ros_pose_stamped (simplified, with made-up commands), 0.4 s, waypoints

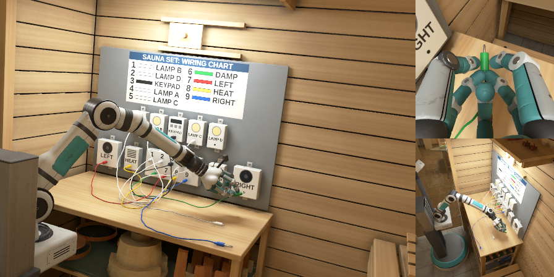R 680 -460 111, 38 -75 -54, -69 16 -71, 18, tips 0 -24 147, 24 -8 147, 5 3 145, 13 -17 93, -5 -4 145. Base. Camera -893 -927 609, 92 35 -17, 37 -92 11
pose: {position: {x: 0.6801, y: -0.4604, z: 0.1107}, orientation: {x: 0.436, y: -0.761, z: 0.480, w: 0.025}}
gripper: {position: 0.0182}
thumb: {thumb_x: 0.0000, thumb_y: -0.0244, thumb_z: 0.1466}
index: {index_x: 0.0239, index_y: -0.0081, index_z: 0.1470}
middle: {middle_x: 0.0049, middle_y: 0.0035, middle_z: 0.1451}
ring: {ring_x: 0.0126, ring_y: -0.0167, ring_z: 0.0935}
little: {little_x: -0.0049, little_y: -0.0038, little_z: 0.1448}
base: {forward: 0.0000, left: 0.0000, turn_left: 0.000}

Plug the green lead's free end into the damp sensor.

pose: {position: {x: 0.6860, y: -0.4263, z: 0.1259}, orientation: {x: 0.560, y: -0.665, z: 0.490, w: -0.063}}
gripper: {position: 0.0173}
thumb: {thumb_x: 0.0000, thumb_y: -0.0245, thumb_z: 0.1467}
index: {index_x: 0.0241, index_y: -0.0078, index_z: 0.1473}
middle: {middle_x: -0.0027, middle_y: -0.0035, middle_z: 0.1385}
ring: {ring_x: 0.0126, ring_y: -0.0166, ring_z: 0.0938}
little: {little_x: 0.0039, little_y: 0.0014, little_z: 0.1383}
